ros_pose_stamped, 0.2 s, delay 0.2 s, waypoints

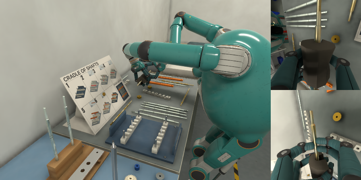R 490 -109 124, 70 4 -72, -72 2 -70, 2, tips 0 -11 129, 12 8 130, -12 9 130. L 468 -20 103, -50 1 -86, 86 0 -50, 12, tips 0 18 146, 12 -11 147, -12 -11 147. Base. Camera 128 962 554, 35 -83 -43, -92 -39 1
right_pose: {position: {x: 0.4900, y: -0.1094, z: 0.1241}, orientation: {x: -0.654, y: 0.656, z: -0.249, w: 0.283}}
right_gripper: {position: 0.0024}
right_thumb: {thumb_x: 0.0000, thumb_y: -0.0112, thumb_z: 0.1285}
right_index: {index_x: 0.0115, index_y: 0.0078, index_z: 0.1300}
right_middle: {middle_x: -0.0115, middle_y: 0.0088, middle_z: 0.1304}
left_pose: {position: {x: 0.4676, y: -0.0203, z: 0.1026}, orientation: {x: -0.684, y: -0.682, z: 0.183, w: 0.186}}
left_gripper: {position: 0.0121}
left_thumb: {thumb_x: 0.0000, thumb_y: 0.0182, thumb_z: 0.1459}
left_index: {index_x: 0.0115, index_y: -0.0113, index_z: 0.1466}
left_middle: {middle_x: -0.0115, middle_y: -0.0106, middle_z: 0.1468}
base: {forward: 0.0000, left: 0.0000, turn_left: 0.000}

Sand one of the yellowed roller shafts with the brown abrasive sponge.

right_pose: {position: {x: 0.4907, y: -0.1079, z: 0.1244}, orientation: {x: -0.671, y: 0.679, z: -0.193, w: 0.229}}
right_gripper: {position: 0.0004}
right_thumb: {thumb_x: 0.0000, thumb_y: 0.0057, thumb_z: 0.1164}
right_index: {index_x: 0.0115, index_y: -0.0062, index_z: 0.1213}
right_middle: {middle_x: -0.0115, middle_y: -0.0068, middle_z: 0.1201}
left_pose: {position: {x: 0.4713, y: 0.0615, z: 0.1006}, orientation: {x: -0.697, y: -0.694, z: 0.128, w: 0.130}}
left_gripper: {position: 0.0000}
left_thumb: {thumb_x: 0.0000, thumb_y: 0.0155, thumb_z: 0.1453}
left_index: {index_x: 0.0115, index_y: -0.0092, index_z: 0.1459}
left_middle: {middle_x: -0.0115, middle_y: -0.0079, middle_z: 0.1459}
base: {forward: 0.0001, left: -0.0003, turn_left: 0.000}
